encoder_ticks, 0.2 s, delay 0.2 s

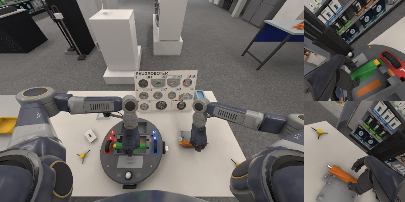R joints 58 75 -114 100 97 -95 -134, 282 -254 59, 1 0 -100, -100 1 -1, 38, tips 15 20 124, 24 73 125, 7 74 125, -10 40 66, -21 39 60. L joints 33 80 -106 109 111 -87 -106, 245 108 119, 0 0 -100, 100 0 0, 24, tips 15 -28 124, 24 -67 125, 6 -67 125, -10 -43 56, -22 -42 51. Torso joints 612. Base. Head 0 52. Camera 108 -1 666, 61 0 -79, 0 -100 0
2706,2906,750,3190,3153,968,521,38,15,20,124,24,73,125,7,74,125,-10,40,66,-21,39,60,2419,2953,838,3283,3308,1056,843,24,15,-28,124,24,-67,125,6,-67,125,-10,-43,56,-22,-42,51,612,0,0,2048,2049,2639

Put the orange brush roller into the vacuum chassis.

2706,2906,751,3191,3154,968,522,38,15,20,124,24,73,125,7,74,125,-10,40,66,-21,39,60,2423,2950,835,3289,3294,1065,844,9,17,-44,120,23,-58,123,6,-59,122,-11,-42,56,-21,-42,51,612,0,0,2048,2049,2639
